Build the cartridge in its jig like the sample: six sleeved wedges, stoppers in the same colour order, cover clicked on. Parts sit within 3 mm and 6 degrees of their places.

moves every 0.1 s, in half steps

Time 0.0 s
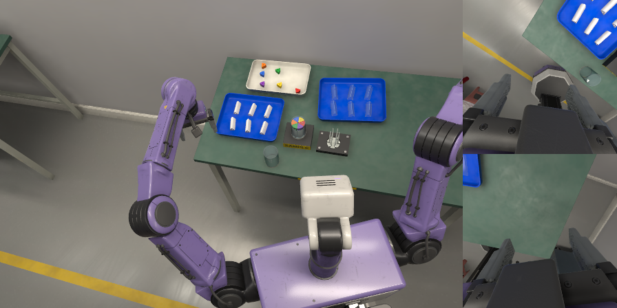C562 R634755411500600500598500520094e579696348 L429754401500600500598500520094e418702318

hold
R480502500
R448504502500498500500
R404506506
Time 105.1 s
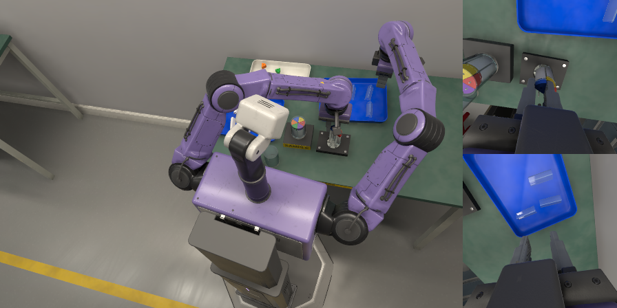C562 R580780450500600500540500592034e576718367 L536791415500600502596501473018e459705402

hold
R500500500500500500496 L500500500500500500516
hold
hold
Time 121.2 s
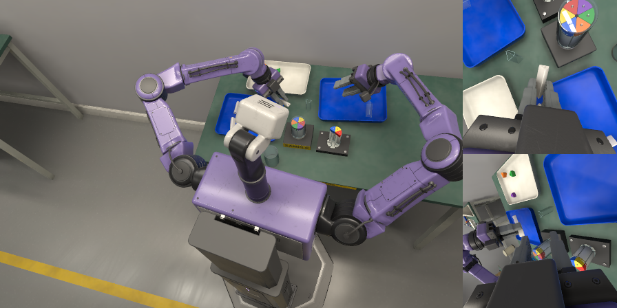C562 R543773442435571527565571473034e587714346 L498791449545587481432520430015e392737435

R453494518 L618464525442434471500
R425496530 L601466523446444476500
R405500538 L580472519455456482500
R407516537 L550482512472472486500
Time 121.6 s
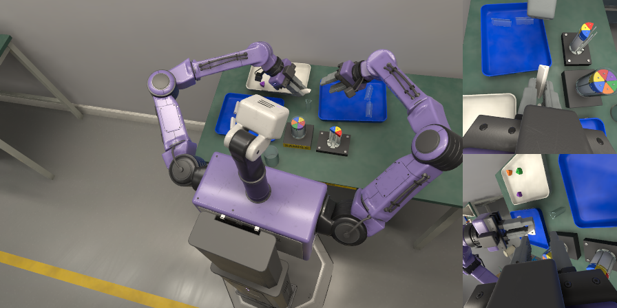C562 R531772447435571527566571473034e583712351 L515786452563573473458503409015e401739438

R422532530 L525492506
R443540521
R459538516 L503500500
R476524508
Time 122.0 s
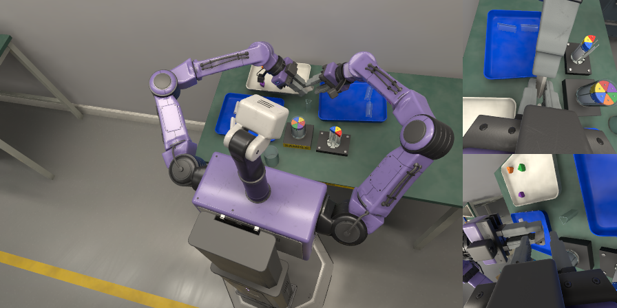C562 R521779451435571527565571473034e578712359 L517785453566570473462500407015e402740439

R488512504
hold
hold
hold
R502500499500500500478
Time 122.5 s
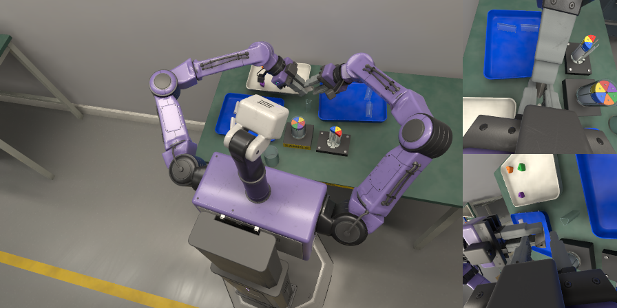C562 R520779452435571527565571473034e577713360 L517785453566571473462500408015e402740439

hold
hold
hold
hold
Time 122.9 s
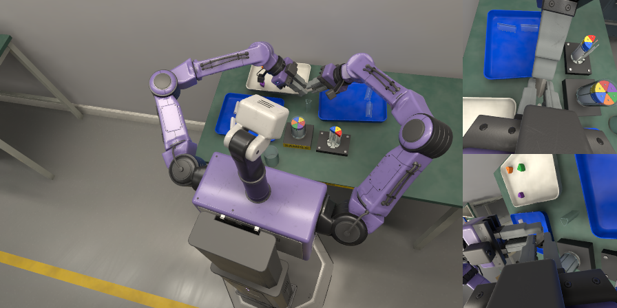C562 R520780452435571527565571473015e578713360 L517785453566570473462500408016e402740439

hold
R500500500500500500490 L500502500498500501513
hold
hold
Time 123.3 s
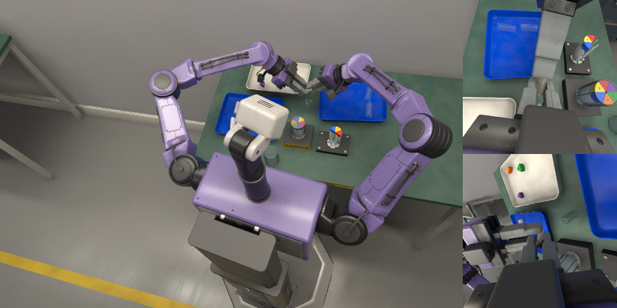C562 R521780452435571527565571473011e578713360 L517785453566570473462500408016e402740439

R497498500500500500496
R497496500
R497496500500500503497
hold
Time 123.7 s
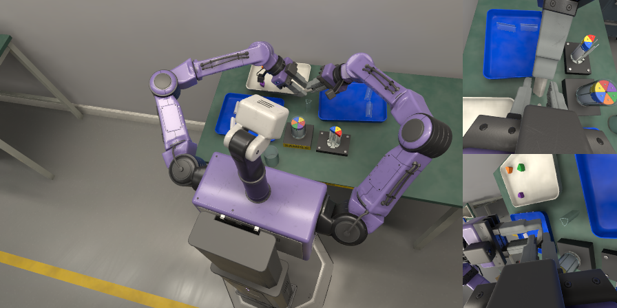C562 R520779452435571527565571473011e577712360 L517785453565571473462500408029e402740439

R500500500500500500500
R500502500502494493500 L489488506
R498504501508486484500 L468470515500496503500
R496506501514472469500 L450468536491484515500
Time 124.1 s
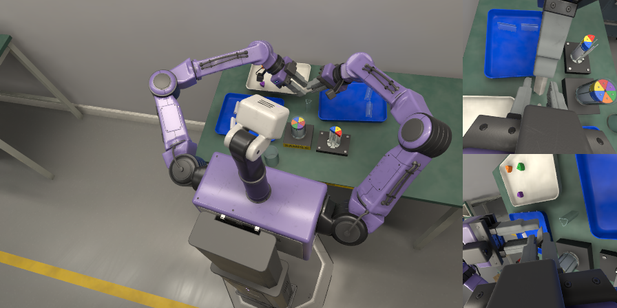C562 R520780452435571527567570475011e577712361 L516784453565571473462500408029e401739439

R494508502520456454500e458482520 L438488561477462533500
R491510502523440442500e444478529 L437512582467442549500
R492512503522430437500 L439530591463428557500
R492512503517424437500 L441538594466420557500e544464498
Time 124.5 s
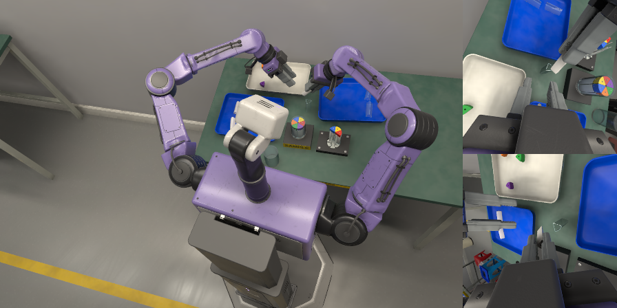C562 R519781452450584520586551503011e568709365 L506783464557579477486482403029e402733437

R494512502512422437500 L441540594470416556500e552468498
R492510503506420439500 L440540595475412555500e558474500
R494508502501420443500 L440538595479410554500
R494508502495420448500 L440538595485408552500
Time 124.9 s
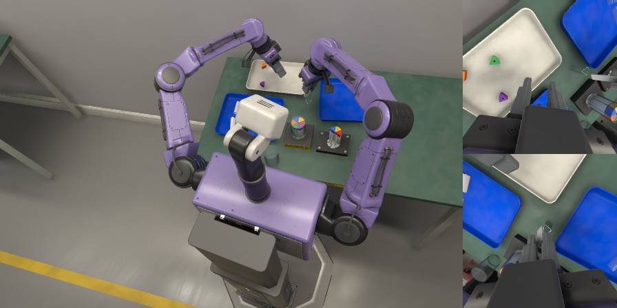C562 R518783452480598507585513552011e556708372 L495791482535592485547469418029e412728437

R494508502490422452500 L441538594491406550500
R494510502486424455500 L441538594497406548500
R496510501482428461500 L441540594502404544500
R496518501484444469500 L448542583505414539500
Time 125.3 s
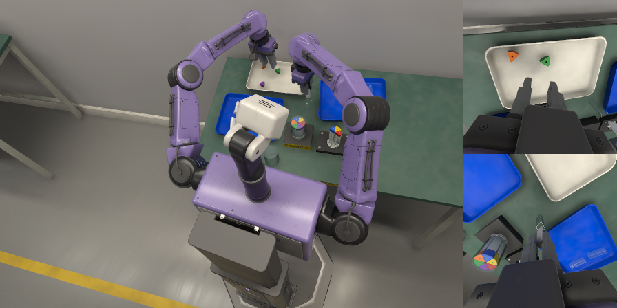C562 R517785453506600497555499584011e545712379 L485797498513599494590485458029e425728437

R497528500488464481500 L460546566508432529500
R499532498 L475540542508456519500
R500520500498494497500 L487526523
hold
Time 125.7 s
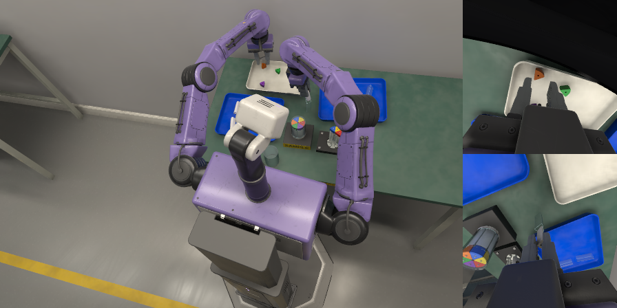C562 R517789453515599493540500591011e542715382 L479804507501600500599499488029e433733438

L498504501
L499502498500500500500
hold
R502502499 L500502500
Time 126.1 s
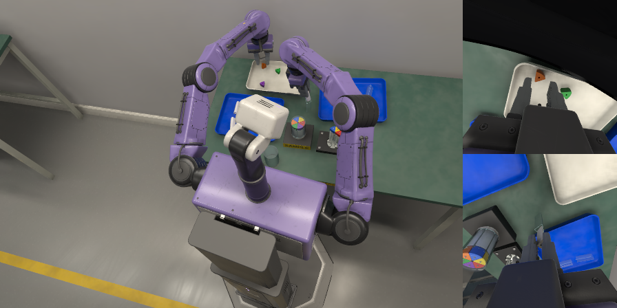C562 R517789453515599493540500592011e541715382 L479804507500600500599500489029e434733438

R503504498 L500516500
R503508498 L500530500
R502508499502500499500 L500538500e498520507
R500508503 L500536500e498518507
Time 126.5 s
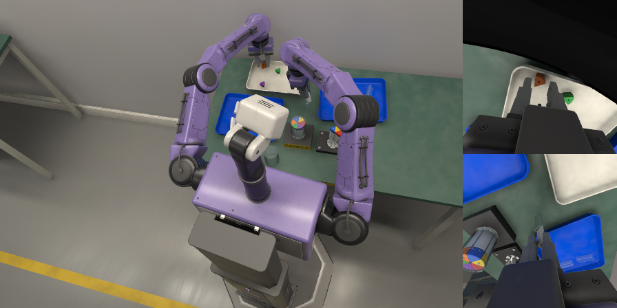C562 R517791453516599494540500592011e542715382 L479809507500600500599500489029e434735439

R501508502503500508500 L500524500e496514505
R502508499505502514500
R503506498505500514500 L502504499
R503502498503500508500
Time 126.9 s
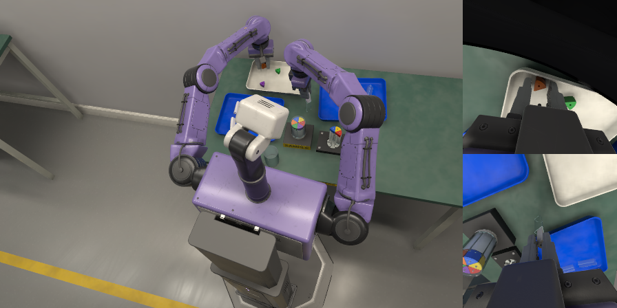C562 R517792453510599496541500591011e545715381 L479811507500600500599500489029e433737439

hold
hold
R503504498505500509500 L498498501500500500480
R508510497508500519500 L500498500
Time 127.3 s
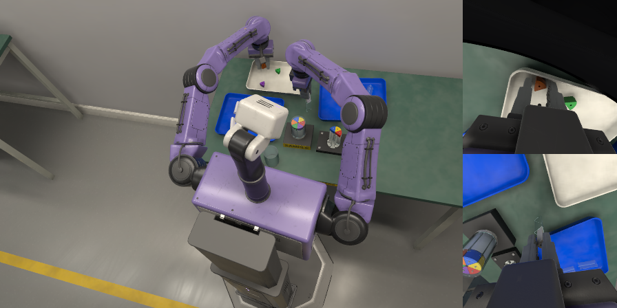C562 R518792453507600497541499591011e546715381 L479811507500600500599500489017e433737439

R509522495508500519500
R506532498e534512499
R502540499
R498540501
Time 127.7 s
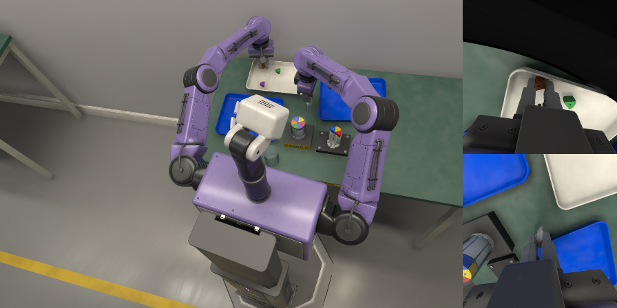C562 R519798452500600500541500591011e553716380 L479811507500600500599500489018e433737439

R500528500
hold
hold
hold
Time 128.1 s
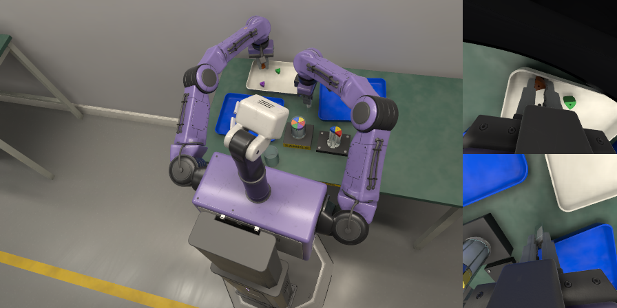C562 R519800452500600500541500591011e553717381 L479811507500600500599500489018e433737439

hold
R500500500500500500522
hold
hold
hold
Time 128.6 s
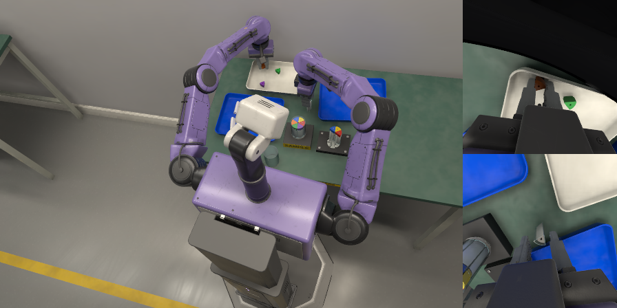C562 R519800452500600500541500591033e553717381 L479811507500600500599500489018e433737439

R500490500 L500484500
R500474500 L502456499
R515458496 L512434483500514503500
R541448491 L530428457498540504500
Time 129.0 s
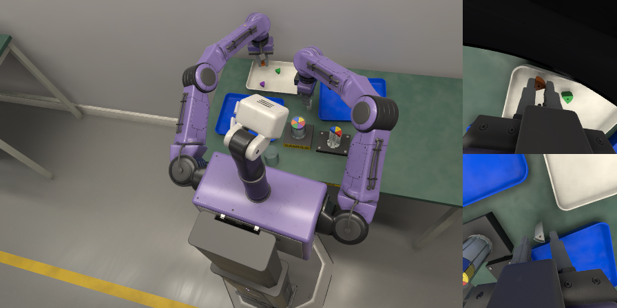C562 R519797452500600500541500591033e553716380 L479806507500600500599500488018e433734438

R572450485 L548440432498564507500
R595460482 L559458416496582508500
R609470481 L566472409495588509500e509468483
R614474480 L566480406493592511500e512476486
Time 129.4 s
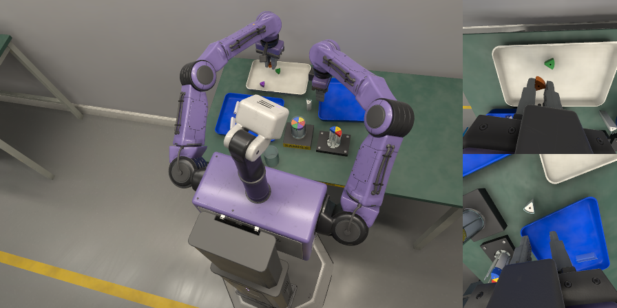C562 R533790449500600500541500591033e561712373 L488797494495600500585504448018e434726435

R614476480 L566480406492592509500e517482487
R614476480 L566480406490592510500e523484484
R614476480 L568480404489590509500e529490488
R615476479 L568482404487590510500e533494487
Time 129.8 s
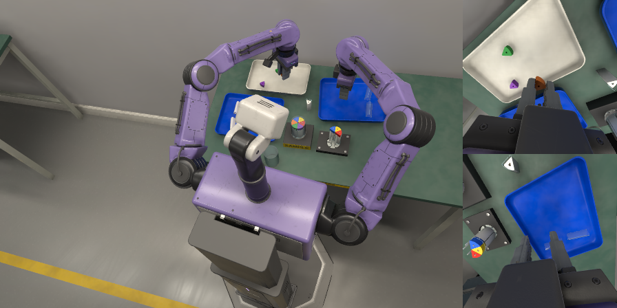C562 R552786446500600500540500591033e571712366 L500794478489599499545504411018e437723432

R614476480 L566482406486590508500e536498487
R609476481 L564484407486588508500e540502487
R598478482 L561486412485584507500e541506488
R577482486 L559490416485580507500e544510488
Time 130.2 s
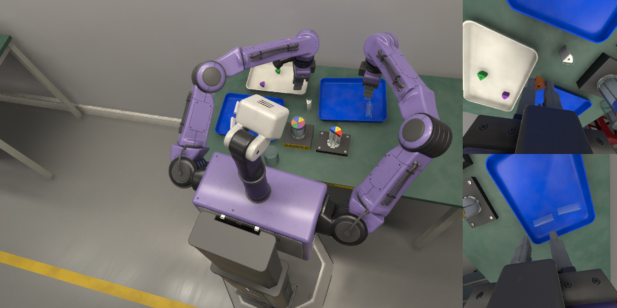C562 R569782443500600500540500591033e578713360 L509791464484599499501499400018e444723430

R551488491 L548504432486566505500e539516492
R528494496 L533526454491544505500e529522498
L516536475494524502500
L505528491
